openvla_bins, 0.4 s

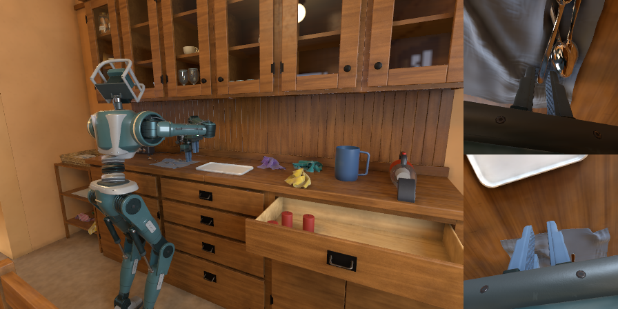R -246 -25 1728, 3 98 20, -53 18 -83, 18. L -315 41 1852, 3 98 20, 55 -18 82, 16. Base. Camera 599, -3 -98 -20

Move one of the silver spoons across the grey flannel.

128 128 128 128 128 128 42 128 130 128 128 128 128 37 128 128 128
